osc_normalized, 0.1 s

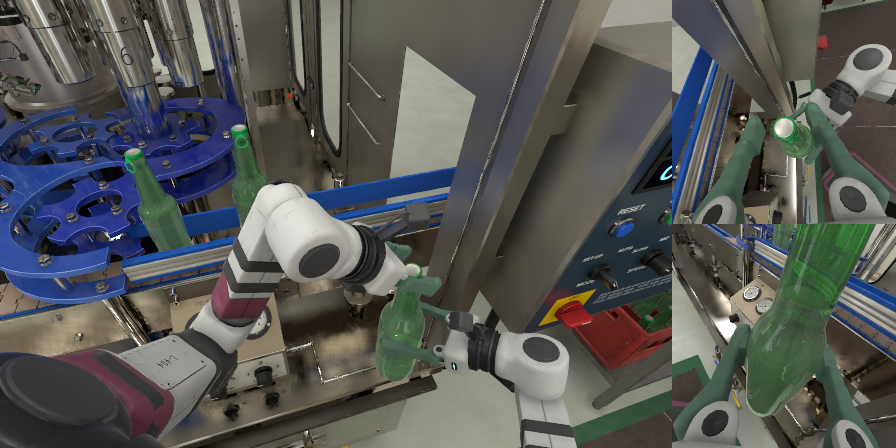R 464 99 1048, 2 95 -30, 100 -3 0, 78. L 463 99 1198, 64 -42 -65, -55 -84 0, 52. Head 29 43. Camera 125 40 1591, 64 35 -68, 48 -88 0

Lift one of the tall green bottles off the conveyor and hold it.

[0.000, 0.000, 0.000, 0.000, 0.000, 0.000, -0.38, -0.001, 0.001, 0.002, 0.000, 0.000, 0.000, -0.04, 0.000, 0.000]
